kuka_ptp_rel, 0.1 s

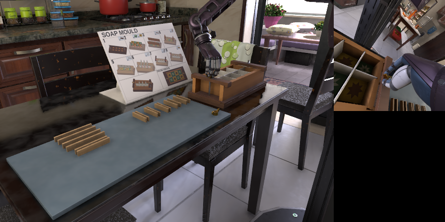R joints 4 99 -41 95 -44 68 56, 263 -409 876, 0 0 -100, -22 98 0, 12, tips 13 25 104, 18 45 106, 3 53 105, -11 46 102, -23 45 92. Torso joints 672. Base. Camera 719 471 1166, -27 -87 -42, -96 30 -1

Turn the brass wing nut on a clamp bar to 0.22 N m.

GRIP(0.0)
SET_thumb({thumb_x 1.0, thumb_y 10.6, thumb_z -6.3})
SET_index({index_x 0.1, index_y -5.4, index_z -3.2})
SET_middle({middle_x 0.0, middle_y -3.3, middle_z -1.2})
SET_ring({ring_x 0.2, ring_y -1.2, ring_z -1.1})
